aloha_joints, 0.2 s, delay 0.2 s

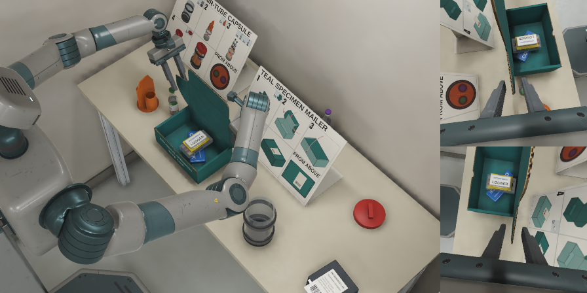R joints 58 10 -58 58 62 -82 -52, 726 -24 969, 0 26 -97, 100 -1 0, 38. L joints 54 33 -52 52 82 -80 -82, 725 307 952, 1 -42 -91, -100 -1 0, 38. Torso joints 929. Base. Camera -74 -898 2697, 35 43 -83, 76 -64 -1
[0.948, 0.575, -0.906, 0.909, 1.428, -1.389, -1.439, 0.30, 1.010, 0.167, -1.020, 1.010, 1.081, -1.435, -0.904, 0.30, 0.929, 0.000, 0.000, 0.000]

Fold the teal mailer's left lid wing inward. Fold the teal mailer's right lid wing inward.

[0.949, 0.573, -0.906, 0.905, 1.429, -1.390, -1.442, 0.00, 1.007, 0.171, -1.019, 1.018, 1.079, -1.430, -0.903, 0.00, 0.929, 0.000, 0.000, 0.000]
